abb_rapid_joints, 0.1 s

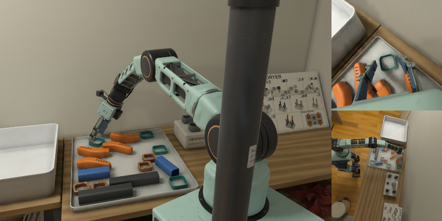R joints 5 72 -2 47 32 43 -64, 813 15 54, 39 31 -87, 62 -79 0, 72. Torso joints 418. Base. Camera -317 415 608, 77 -52 -35, -56 -83 1
MoveAbsJ [5.3,71.7,-1.6,46.9,32.4,43.5,-63.8], vmax, fine, tool0;
g_MoveTo 72.2;
Set_torso [418.4];
Set_base [0.0,0.0,0.0];

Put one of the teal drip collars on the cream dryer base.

MoveAbsJ [5.4,73.6,-1.2,46.1,32.4,42.3,-64.4], vmax, fine, tool0;
Set_base [-0.1,0.2,0.0];
